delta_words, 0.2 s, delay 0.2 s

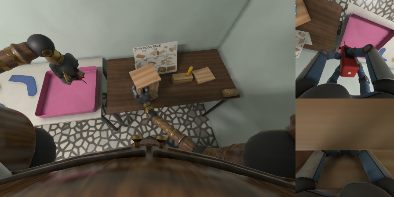R -84 878 529, -41 0 91, -65 70 -30, 17, tips 0 -20 177, 13 -7 173, -6 16 176, -18 6 175. L -434 619 449, -10 97 23, -35 18 -92, 31, tips 0 26 176, 14 -12 172, -21 -25 175, -34 13 179. Base. Camera 1077, 0 91 42, 100 0 0

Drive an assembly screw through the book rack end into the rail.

R right 1 up 16 tipaway 0 close 15t499529479i470516476m511461468r536486471 L up 1 tipaway 0 close 15t503470480i472508480m513542470r554493460 B500500500
